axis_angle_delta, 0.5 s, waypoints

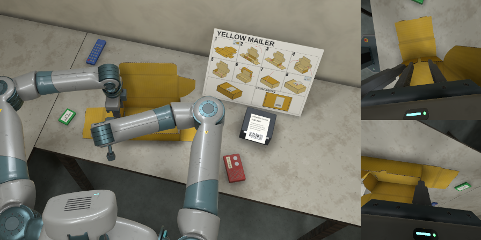R 530 113 90, 52 8 -85, -15 99 0, 0. L 594 122 85, 2 0 -100, 99 15 2, 51. Base. Camera -73 -227 1396, 46 7 -89, 17 -99 1

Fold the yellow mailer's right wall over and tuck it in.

right position: 1.1 -10.6 2.1; rotation: -0.11 0.99 0.07 7.9; gripper: 0.0
left position: 0.0 0.0 -1.0; rotation: -0.15 0.99 0.03 0.8; gripper: 5.3
base: 0.0 0.0 0.0
